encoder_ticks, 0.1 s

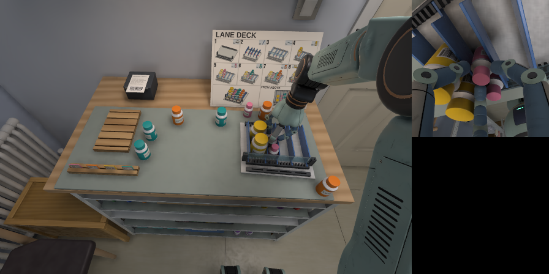R joints 4 27 99 11 53 139, 471 0 946, -9 15 -98, -87 -49 0, 32, tips 0 -24 147, 21 12 147, -21 12 147. Torso joints 272. Base. Head 3 54. Camera 46 214 1512, 59 3 -81, 5 -100 0
2098,2351,3173,2175,2649,3630,32,0,-24,147,21,12,147,-21,12,147,272,0,0,2048,2081,2664

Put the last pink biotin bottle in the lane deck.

2098,2342,3171,2174,2659,3633,31,0,-24,147,21,12,147,-21,12,147,272,0,0,2048,2081,2664
